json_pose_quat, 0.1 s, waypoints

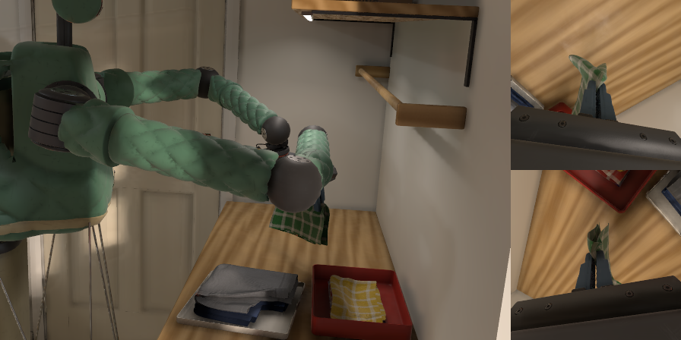R 777 10 1011, 19 10 -98, -85 -49 -21, 5. L 703 158 1013, 19 10 -98, 85 49 21, 4. Base. Camera 250 -1641 1529, 19 95 -23, 98 -18 5
{"right": {"position": [0.777, 0.010, 1.011], "rotation": [0.089, -0.862, 0.497, -0.058], "gripper": 0.005}, "left": {"position": [0.703, 0.158, 1.013], "rotation": [0.060, 0.499, 0.860, 0.090], "gripper": 0.004}, "base": [0.000, 0.000, 0.000]}

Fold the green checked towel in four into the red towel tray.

{"right": {"position": [0.774, -0.029, 1.014], "rotation": [0.099, -0.830, 0.543, -0.081], "gripper": 0.006}, "left": {"position": [0.716, 0.131, 1.014], "rotation": [0.077, 0.541, 0.831, 0.103], "gripper": 0.006}}
